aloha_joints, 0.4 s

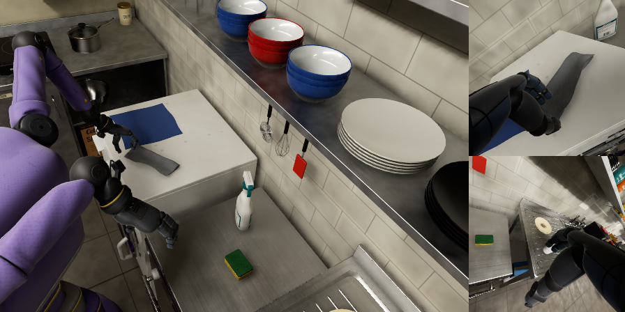R joints 121 3 -89 83 -101 90 -100, 504 53 494, 0 0 -100, 100 0 0, 83, tips 17 -11 104, 26 92 107, 7 92 107. L joints 52 134 -115 129 -27 -19 146, 124 576 188, 10 -13 -99, -67 -74 3, 37, tips 17 -13 106, 26 -66 107, 7 -66 107. Torso joints 363. Camera 754 -340 1167, -14 71 -69, 96 26 7
[0.901, 2.341, -2.003, 2.257, -0.464, -0.324, 2.541, 0.45, 0.017, -0.013, 0.106, 0.026, -0.066, 0.107, 0.007, -0.066, 0.107, 2.108, 0.057, -1.547, 1.451, -1.768, 1.562, -1.751, 1.00, 0.017, -0.011, 0.104, 0.026, 0.092, 0.107, 0.007, 0.092, 0.107, 0.363]

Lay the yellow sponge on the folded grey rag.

[0.855, 2.464, -1.941, 2.319, -0.447, -0.250, 2.532, 0.45, 0.017, -0.014, 0.105, 0.026, -0.066, 0.106, 0.007, -0.067, 0.107, 2.107, 0.057, -1.547, 1.451, -1.768, 1.562, -1.751, 1.00, 0.017, -0.011, 0.104, 0.026, 0.092, 0.107, 0.007, 0.092, 0.107, 0.363]
